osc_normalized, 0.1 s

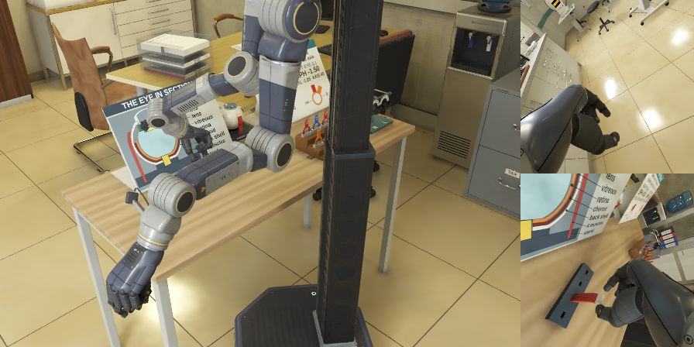R 318 -162 111, -27 16 -95, -52 -85 0, 14, tips 15 26 125, 15 67 125, 6 44 74, -10 41 66, -21 39 60. L 425 521 184, 0 -1 -100, -74 -67 1, 17, tips 15 -24 125, 15 -69 126, 7 -44 74, -10 -40 66, -21 -39 59. Base. Camera 215 1212 891, -5 -85 -52, -100 8 -2

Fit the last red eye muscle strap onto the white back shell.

[0.000, 0.001, -0.037, -0.005, -0.005, 0.006, 0.69, 0.000, 0.000, 0.000, 0.000, 0.000, 0.000, 0.000, 0.000, 0.000, 0.000, 0.000, 0.000, 0.000, 0.000, 0.000, -0.002, 0.002, 0.000, 0.000, 0.000, 0.000, 0.64, 0.000, 0.000, 0.000, 0.000, 0.000, 0.000, 0.000, 0.000, 0.000, 0.000, 0.000, 0.000, 0.000, 0.000, 0.000, 0.000, 0.000, 0.000]
